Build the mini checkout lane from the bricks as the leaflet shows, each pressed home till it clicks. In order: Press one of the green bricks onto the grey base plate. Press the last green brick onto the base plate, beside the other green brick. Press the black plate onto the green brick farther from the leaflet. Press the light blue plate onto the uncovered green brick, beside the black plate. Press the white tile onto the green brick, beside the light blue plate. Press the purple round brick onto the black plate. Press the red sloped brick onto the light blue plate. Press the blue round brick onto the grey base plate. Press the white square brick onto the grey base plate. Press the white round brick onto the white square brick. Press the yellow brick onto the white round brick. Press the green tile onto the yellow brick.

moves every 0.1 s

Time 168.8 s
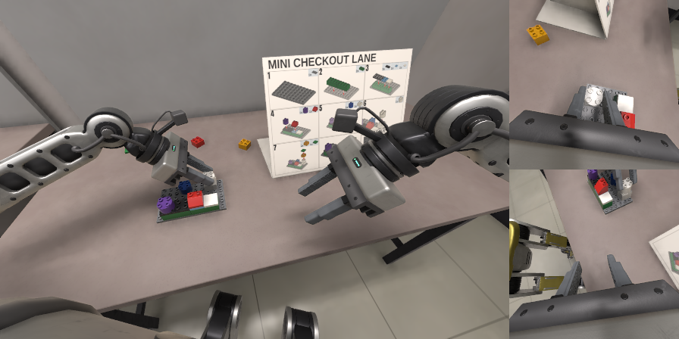C546 R526568291441581499499500600048e619547259 L475582322563576515523500403030e386556270

hold
hold
L500506499499501502500
L500501500499501501518
L500500500
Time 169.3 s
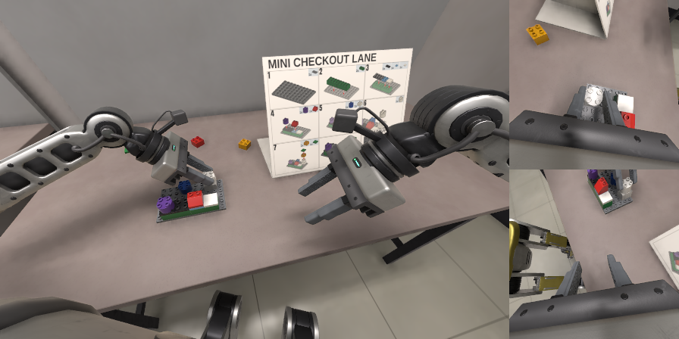C546 R526568291441581499499500600048e619547259 L475582322563576515523500403030e386556269

L500500500500500500500
hold
L500499500
L500493500
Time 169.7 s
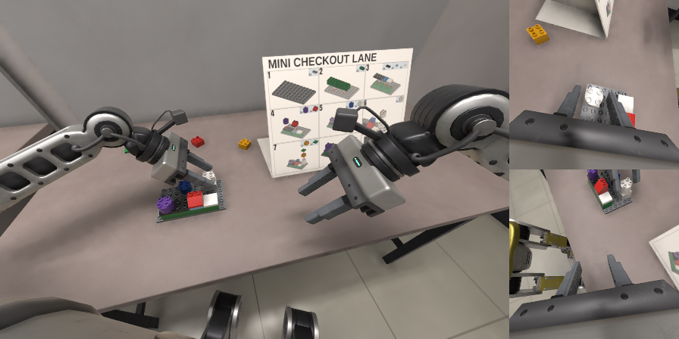C546 R526568291441581499499500600048e619547259 L475582322563576515523500403048e386556269

L500485500
L503476505500503500500
L506473512500506500500
L512479524500511500500
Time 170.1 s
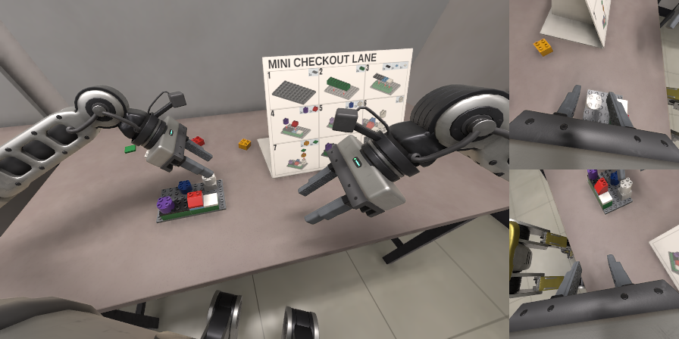C546 R526568291441581499499500600048e619547259 L477573324563576512518500402048e389556275

L517488533500515500500
L519495537500518500500
L519500538501519500500
L520503539501519500500
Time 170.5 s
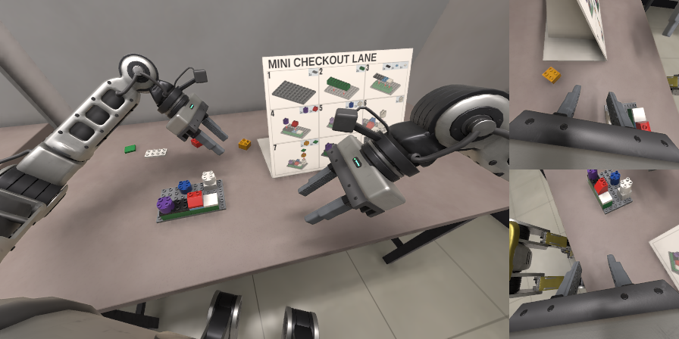C546 R526568291441581499499500600048e619547259 L484570340564576495492500400048e407560294

L519505539500518500500
L517508537500516500500
L516510535501515500500
L514513531501514500500
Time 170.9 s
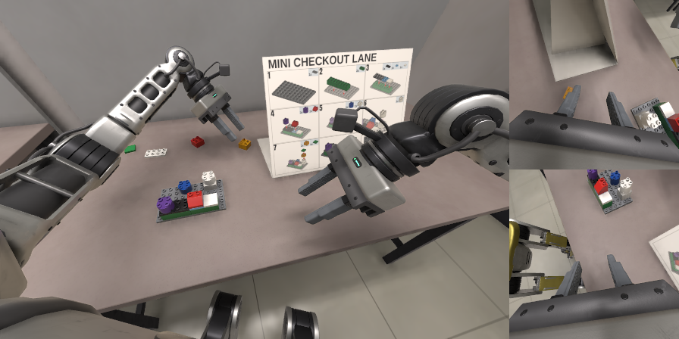C546 R526568291441581499499500600048e619547259 L493573357560576476463500407048e433551310

L512518526501512501500
L508520519501508501500
L503517510501504500500
L500512504
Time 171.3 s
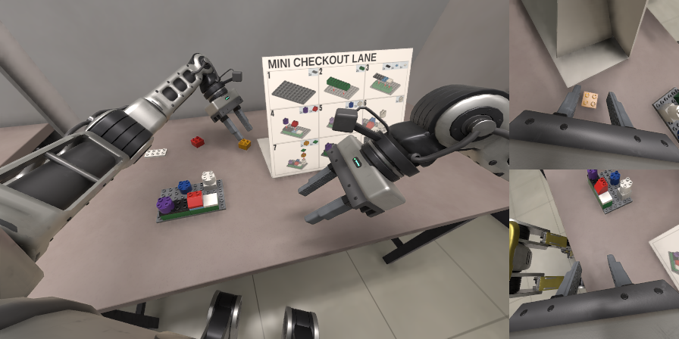C546 R526568291441581499499500600048e619547259 L496580364557576469453500412048e443546313

L499506502
hold
hold
hold
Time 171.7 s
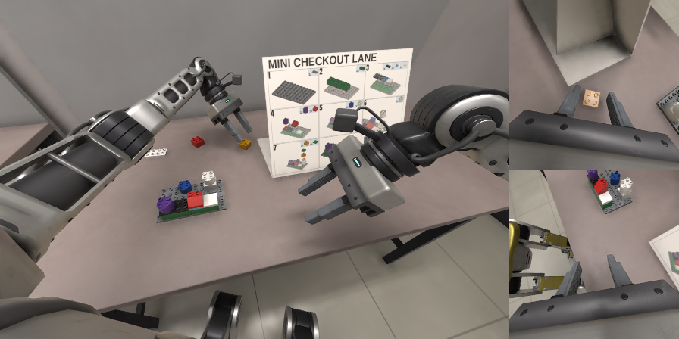C546 R526568291441581499499500600048e619547259 L496581364557577470453500412048e443547312

L500504501
L500509501
L500514500
L500516500
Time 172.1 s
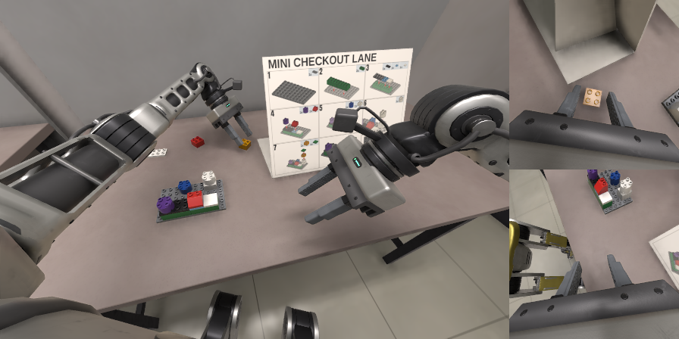C546 R526568291441581499499500600048e619547259 L496585364557577470453500412048e443548312

L500513500
L500508500
L499504500
hold
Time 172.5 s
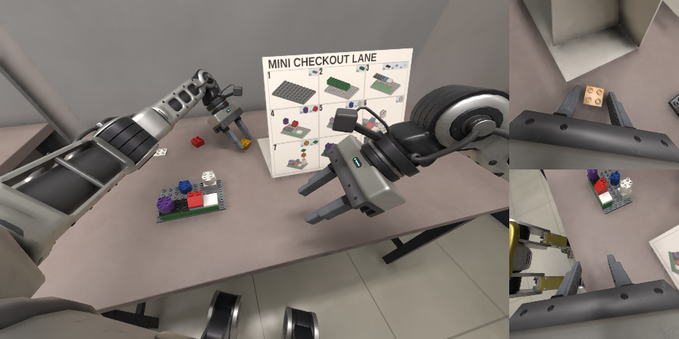C546 R526568291441581499499500600048e619547259 L496589364557577470453500412048e444549312

hold
L500500500500500500460
L500500500500500500460
L500500500500500500469
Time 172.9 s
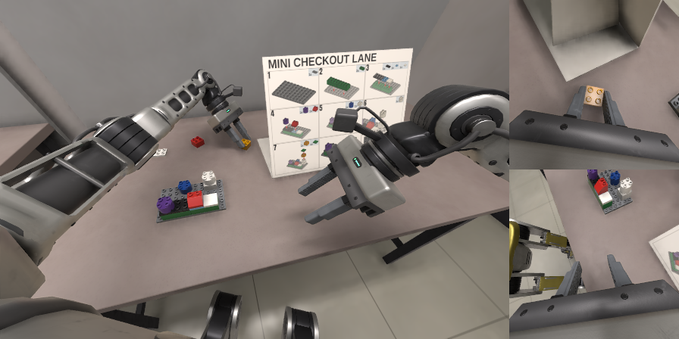C546 R526568291441581499499500600048e619547259 L496589364557577470453500412030e444549312

hold
L500499500
L500495500500499500500
L499489498
L496481491500496500500
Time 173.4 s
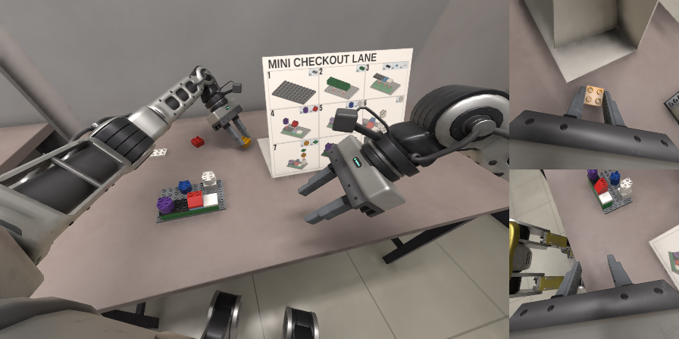C546 R526568291441581499499500600048e619547259 L496585364557577471455500411030e442549312

L492476483499492500500
L488478476499489500500
L487481472500487500500e458519480
L485483468500485499500
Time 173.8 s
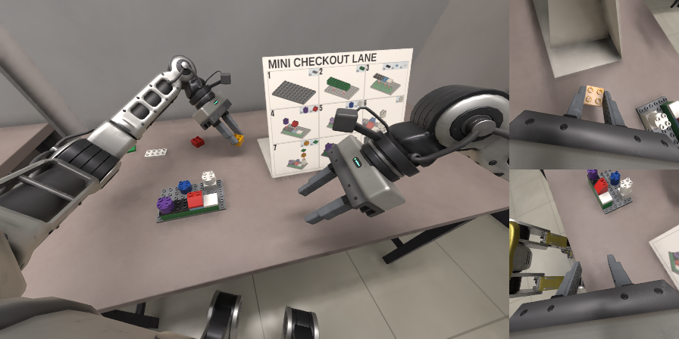C546 R526568291441581499499500600048e619547259 L490576353561577482472501404030e424556305

L483484464499483499500
L482487461499482500500
L482489460500482500500
L481492460500482499500
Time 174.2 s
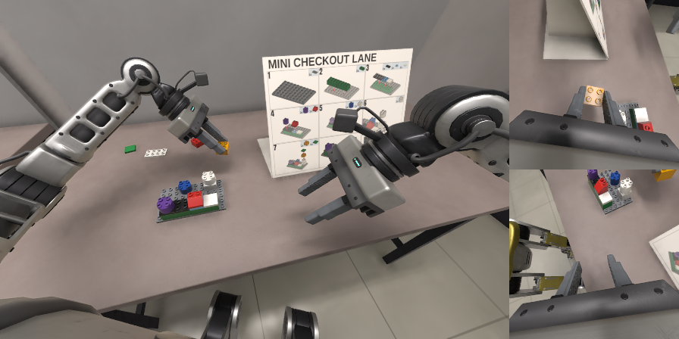C546 R526568291441581499499500600048e619547259 L482570336564577500500501400030e404560291

L481496462499482499500
L484502467499484500500
L488508475500488500500
L492511485500493500500
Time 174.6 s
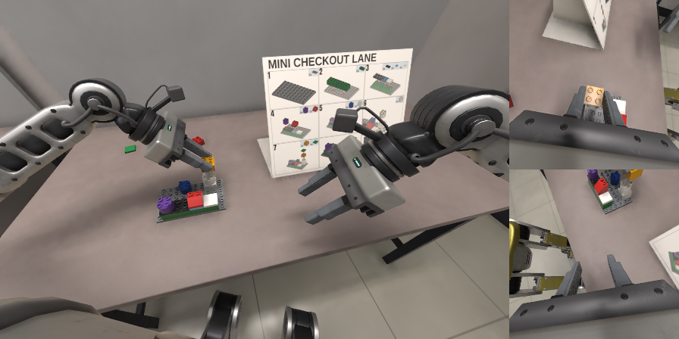C546 R526568291441581499499500600048e619547259 L476572322563577514521500402030e388555275

L496510493
L499507498
hold
hold
hold
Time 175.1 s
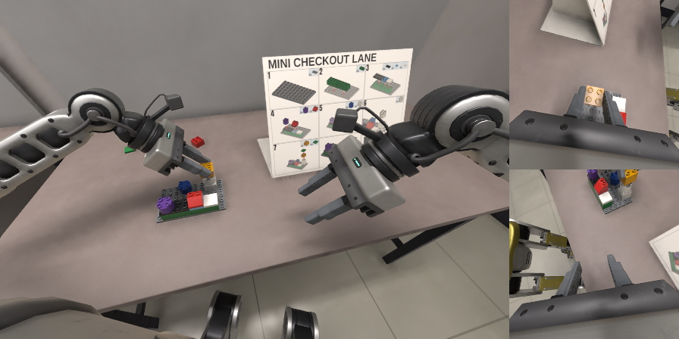C546 R526568291441581499499500600048e619547259 L475575321563577514522500402030e386554272

L499503500
L499505500
L499504500
L500503500
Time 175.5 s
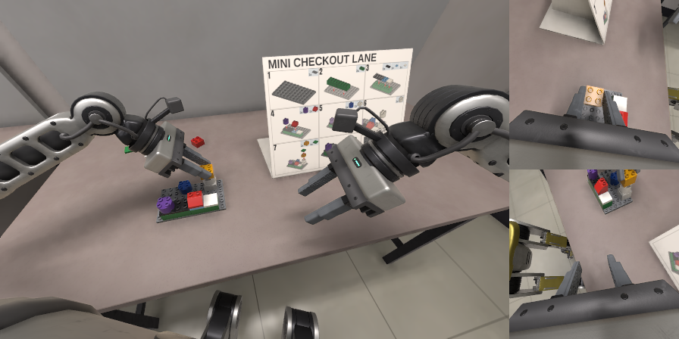C546 R526568291441581499499500600048e619547259 L475576321563577514522500402030e386554271

L500505500
L500508499499500501500
L499510498
L499512498498500502500
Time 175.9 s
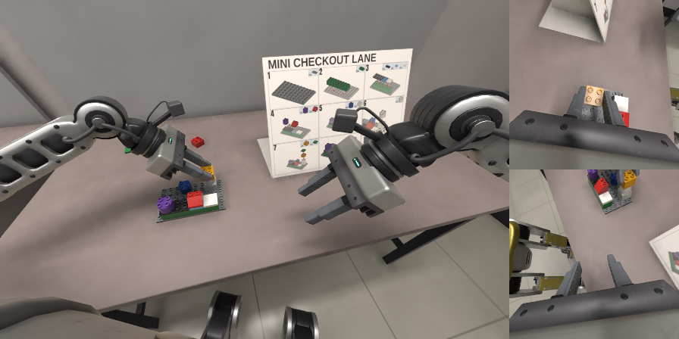C546 R526568291441581499499500600048e619547259 L475578322563576515522500403030e385554271

L499511498
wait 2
L499505499499500501500
L500501500499500500518
L500500500
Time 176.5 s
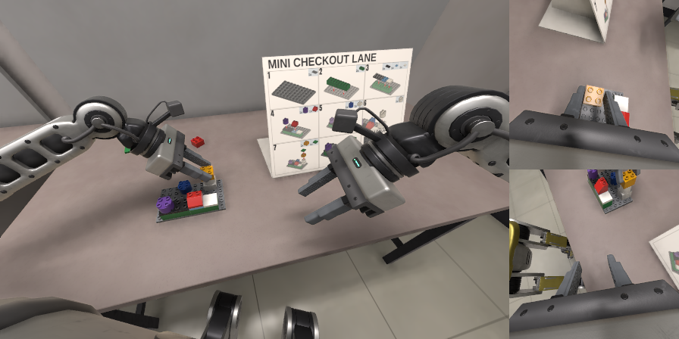C546 R526568291441581499499500600048e619547259 L475578321563576514522500403048e385554270

L500498500
hold
L500499500
L500495500
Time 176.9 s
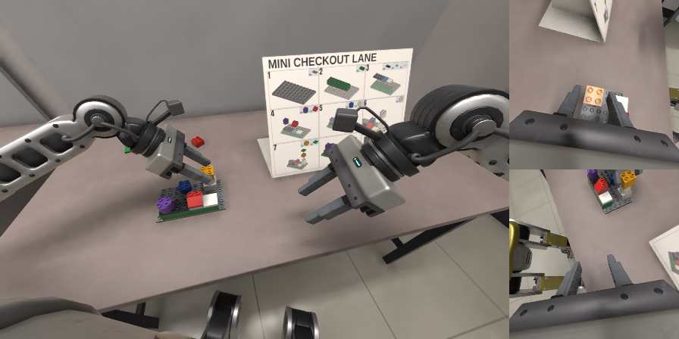C546 R526568291441581499499500600048e619547259 L475577321563577514522500403048e385554271

L500490501
L496483503
L490479505500499500500
L481479510500498500500e495490497
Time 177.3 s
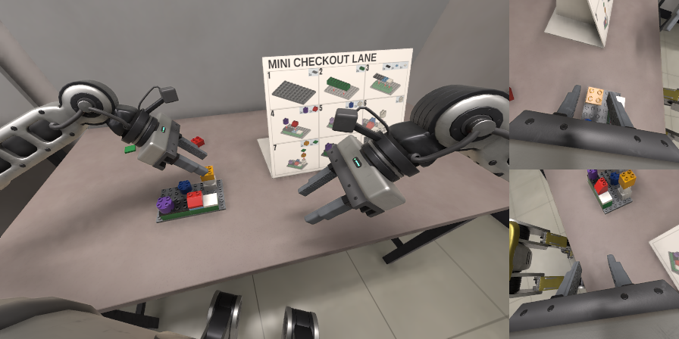C546 R526568291441581499499500600048e619547259 L473570323563577515523500403048e385552272

L471482516500498500500e493488493
L461488521500497500500e490484488
L455495524500496500500
L453500526500496500500
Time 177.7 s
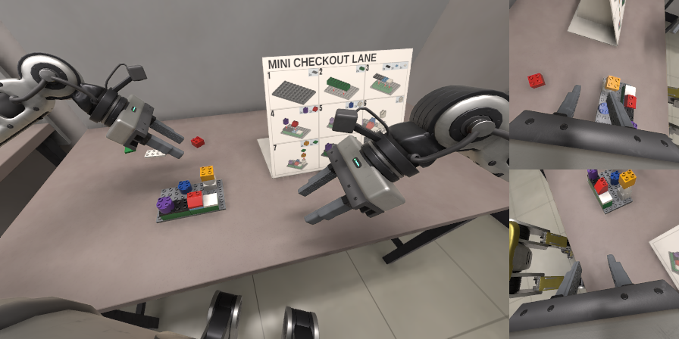C546 R526568291441581499499500600048e619547259 L457565331562576517528500404048e381545267

L453502526500496500500
L453504525500496500500
L453506525501496501500
L453509526500496501500
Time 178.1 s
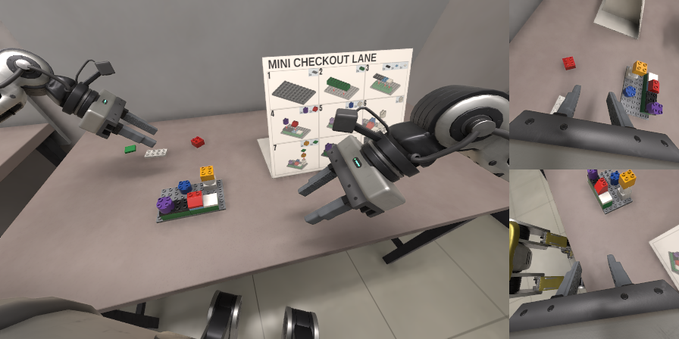C546 R526568291441581499499500600048e619547259 L436566343561576521533500406048e380542265

L453511526500496500500
L454513525500496500500
L455514525500496501500
L458517524500496501500
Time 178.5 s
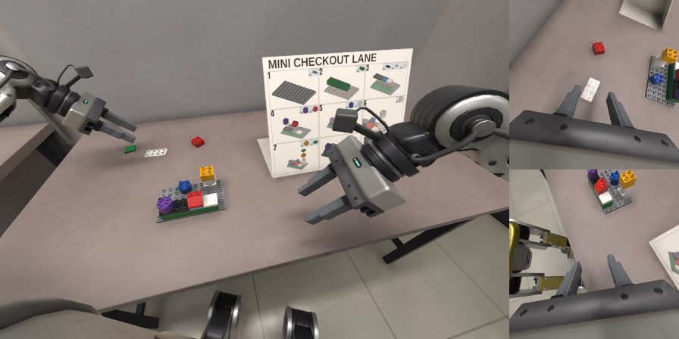C546 R526568291441581499499500600048e619547259 L415572354560576525539500408048e383547270

L462520521500497501500
L471520516500498501500
L481519512500498501500
L490514507
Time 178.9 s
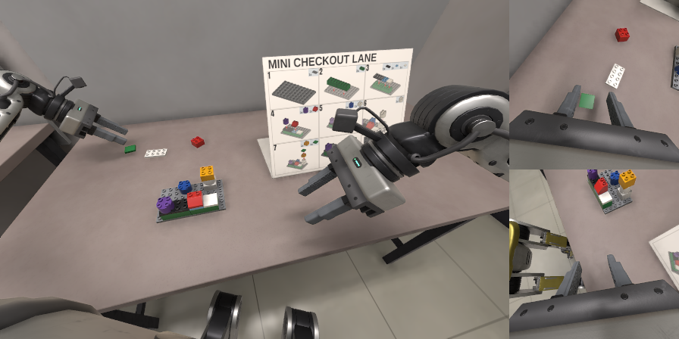C546 R526568291441581499499500600048e619547259 L401581361559577527542499409048e388550278

L496509503
L500505500
hold
hold
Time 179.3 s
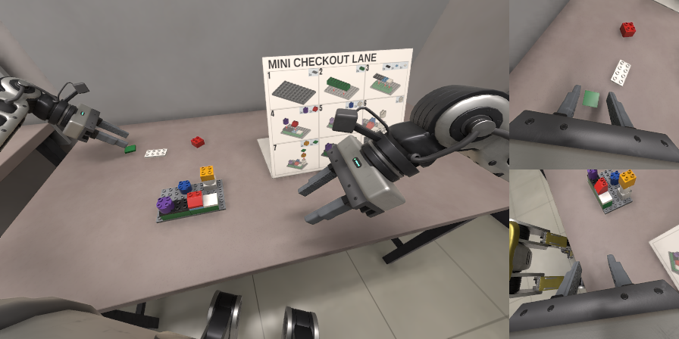C546 R526568291441581499499500600048e619547259 L401583362558577527542500409048e388550278

hold
L500503501
L500508501
L500513500
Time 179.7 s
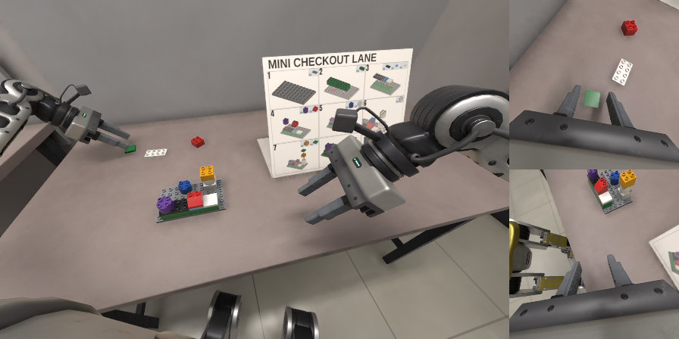C546 R526568291441581499499500600048e619547259 L401585362558577527542500409048e389551278

L500516500
L500513500
L500508500500499500500
L500504500
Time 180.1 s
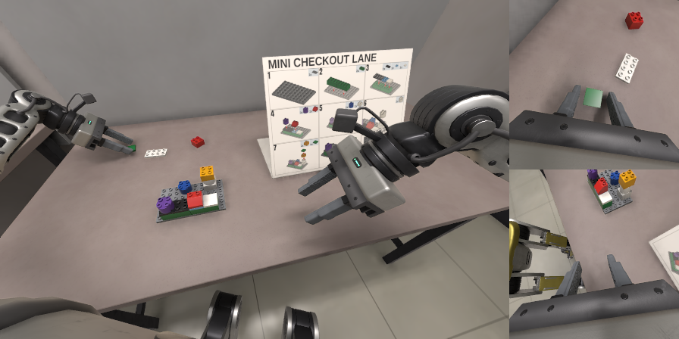C546 R526568291441581499499500600048e619547259 L401590362558577527543500410048e389553278

hold
hold
L500499500500500500460
L500500500500500500460
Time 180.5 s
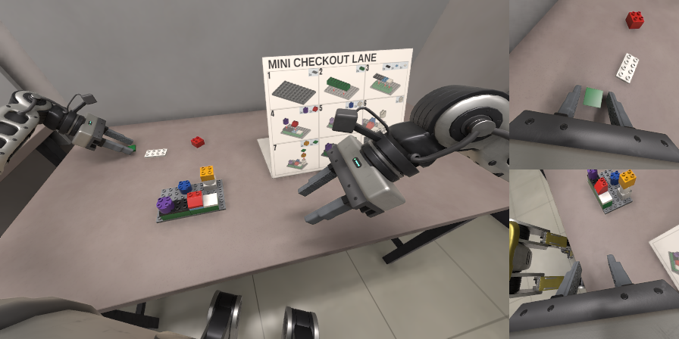C546 R526568291441581499499500600048e619547259 L401590362558577528543500410031e389553278

L500500500500500500460
L500500500500500500490
L500499500500500500490
L500494499500500500490
L503487498
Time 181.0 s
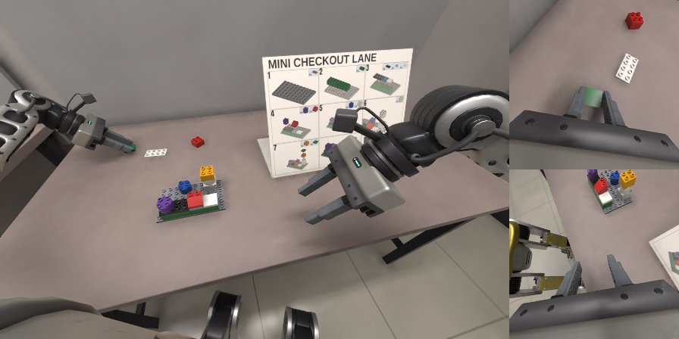C546 R526568291441581499499500600048e619547259 L401589362558577527543500410030e389552277

L512478494500501500500
L523473488500503500500
L533474482500503500500
L541479478500503499500
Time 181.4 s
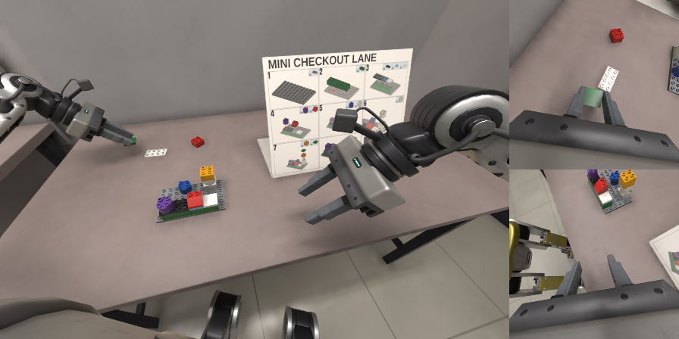C546 R526568291441581499499500600048e619547259 L410578357558577526540500409030e384549272

L545482476500504499500
L546483475500504499500e492491486
L547484475500504499500
L547486475500504499500
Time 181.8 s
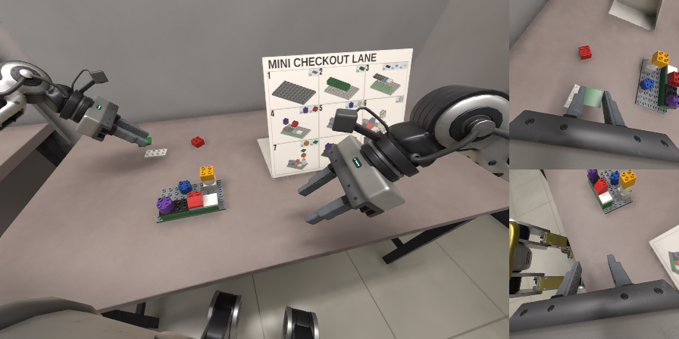C546 R526568291441581499499500600048e619547259 L430571346560577523535500406030e380544265

L547488475500504500500
L547490475500504500500
L547492475500504499500
L547494475500504499500
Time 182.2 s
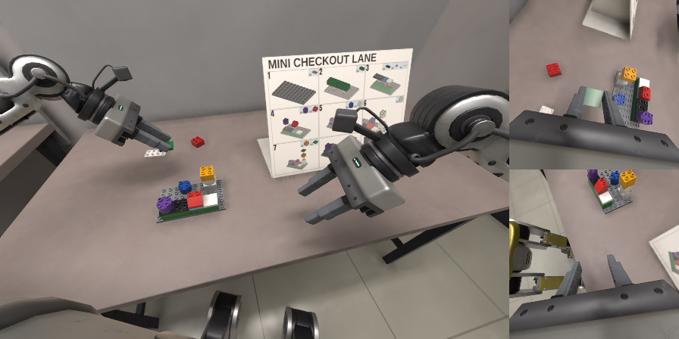C546 R526568291441581499499500600048e619547259 L451567334561577519530500405030e380544265

L547496475500504500500
L546500476500504500500
L539506479500504499500
L530511484500503499500
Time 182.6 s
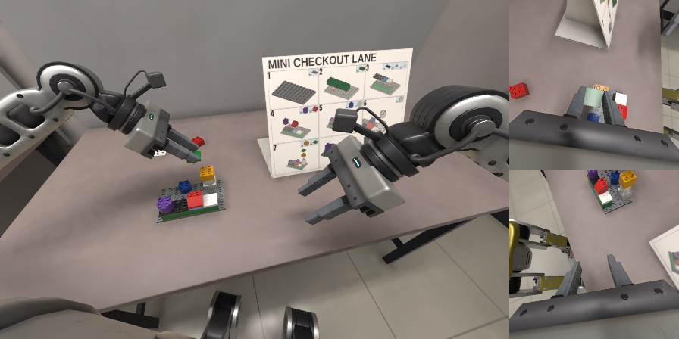C546 R526568291441581499499500600048e619547259 L471567324562577516524500403030e385551272

L517512491
L506511497
L501507499
hold
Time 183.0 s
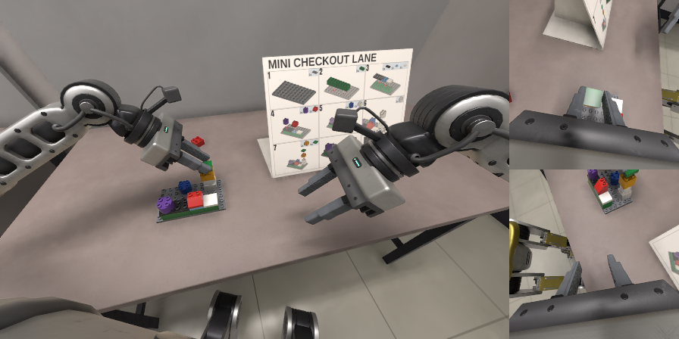C546 R526568291441581499499500600048e619547259 L476571321563576515523500403030e387554273

hold
L499503501
L499505501
L499505500
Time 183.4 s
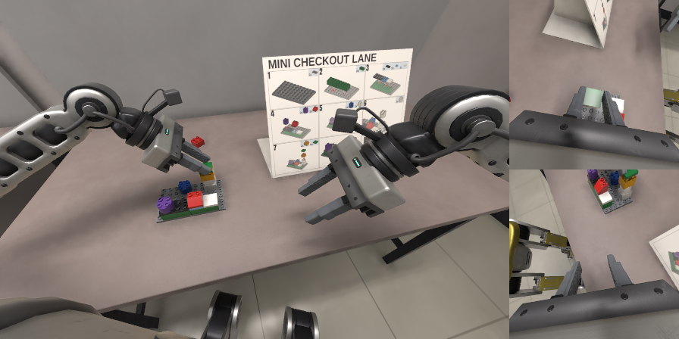C546 R526568291441581499499500600048e619547259 L475573322563576515523500403030e386554272

L500504500
L500505500499499501500
L500508499
L500511498499500501500
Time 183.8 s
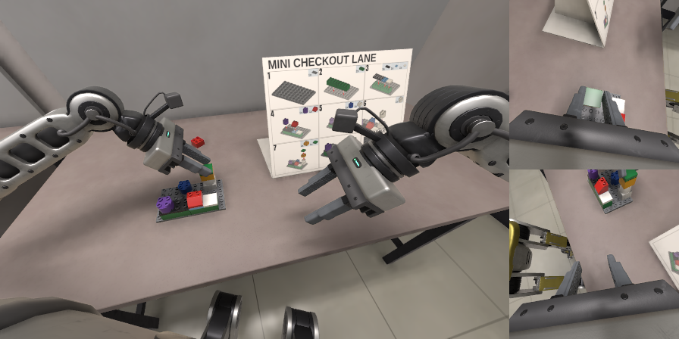C546 R526568291441581499499500600048e619547259 L475574322563576516524500403031e386554272

L499512497499500502500
L499512497
hold
L500510497497501502500
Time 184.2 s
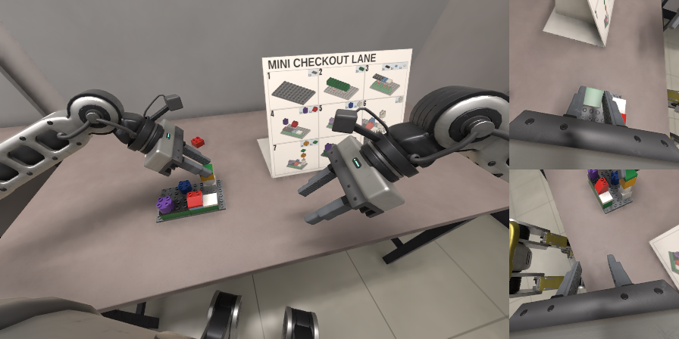C546 R526568291441581499499500600048e619547259 L475574322563576516524501403031e386554272

hold
hold
L500505499498501501500
L500500500499501500517
L500499500499500500500
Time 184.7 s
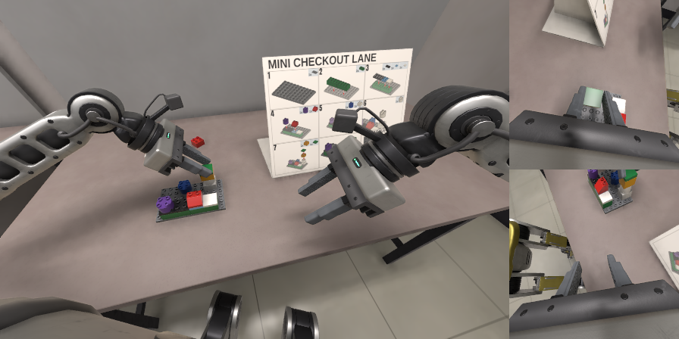C546 R526568291441581499499500600048e619547259 L475574322563576515523501403035e386554272

hold
hold
L500499500
L500492500
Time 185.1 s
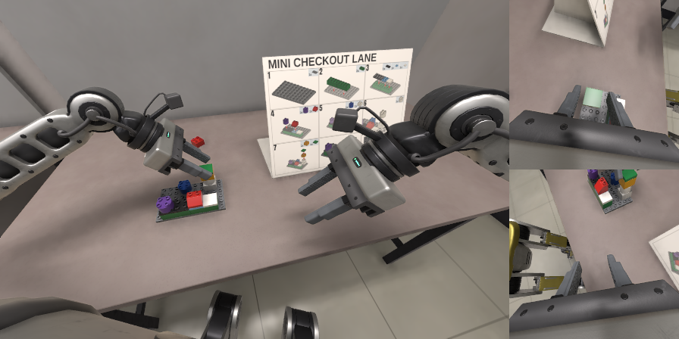C546 R526568291441581499499500600048e619547259 L475574322563577515524500403048e386554272

L498483500
L491473498
L482467496500500500532
L476472494
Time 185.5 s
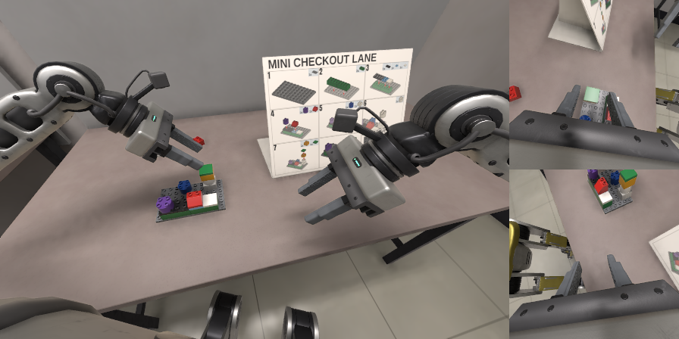C546 R526568291441581499499500600048e619547259 L471563321563577515524500403065e384549272

L474481494
L473486494
L479488494e489474477
L484491495e498507490
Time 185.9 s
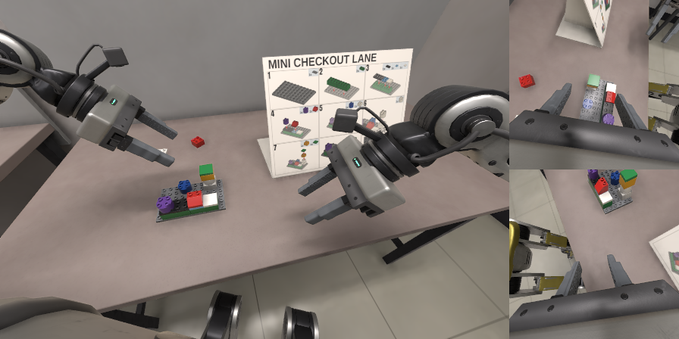C546 R526568291441581499499500600048e619547259 L460555318562577515524500403080e378535261

L484495496e502526495
L488498498e502518497
Le501506500
L500500500
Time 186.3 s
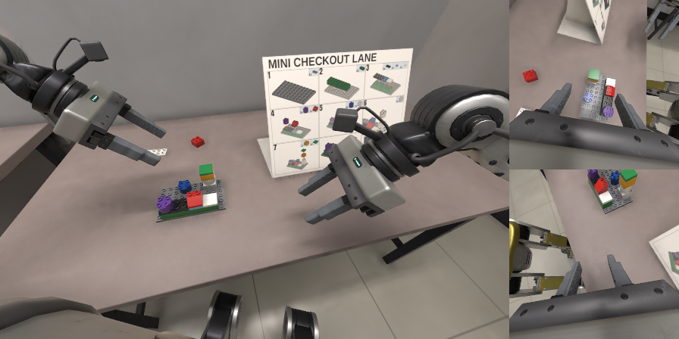C546 R526568291441581499499500600048e619547259 L456554317563576515523500403080e378543260

hold
hold
hold
hold
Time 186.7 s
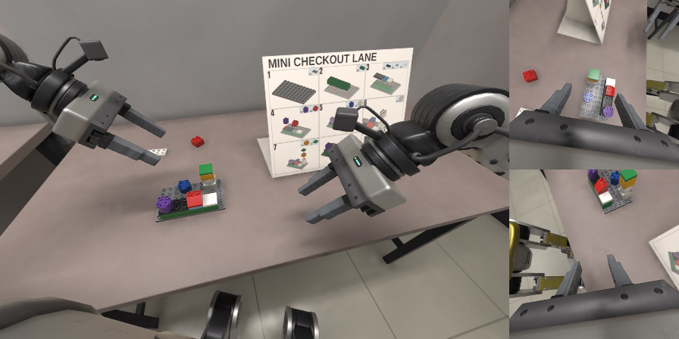C546 R526567291441581499499500600048e619547259 L456554317563577515524500403080e378542260

hold
hold
hold
hold
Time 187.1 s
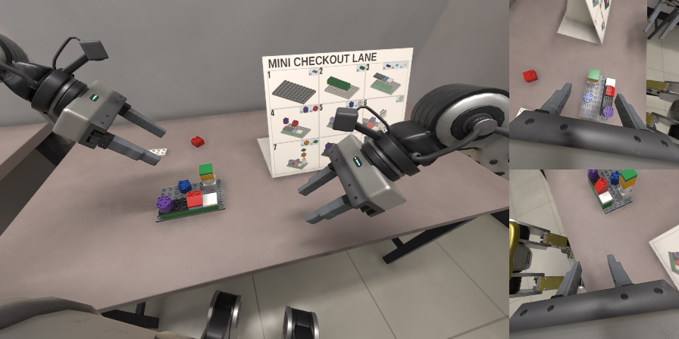C546 R526567291441581499499500600048e619547259 L456554317563577515524500403080e378542260

done
